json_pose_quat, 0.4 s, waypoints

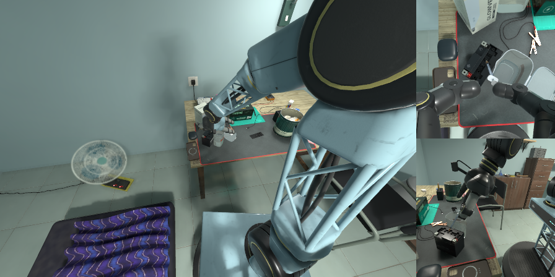R 613 205 922, 49 6 -87, 10 -99 -1, 16, tips 0 -20 158, 30 124 157, 0 20 160, -30 125 157. Base. Head 2 48. Camera 19 206 1496, 67 2 -74, 3 -100 0
{"arm": {"position": [0.613, 0.205, 0.922], "rotation": [0.020, -0.966, -0.047, -0.252], "gripper": 0.016, "thumb": [0.000, -0.020, 0.158], "index": [0.030, 0.124, 0.157], "middle": [0.000, 0.020, 0.160], "ring": [-0.030, 0.125, 0.157]}, "base": [0.000, 0.000, 0.000], "head": [0.034, 0.839]}

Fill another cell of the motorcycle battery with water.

{"arm": {"position": [0.613, 0.204, 0.922], "rotation": [0.016, -0.972, -0.048, -0.231], "gripper": 0.017, "thumb": [0.000, -0.019, 0.158], "index": [0.030, 0.125, 0.157], "middle": [0.000, 0.019, 0.161]}, "head": [0.035, 0.839]}
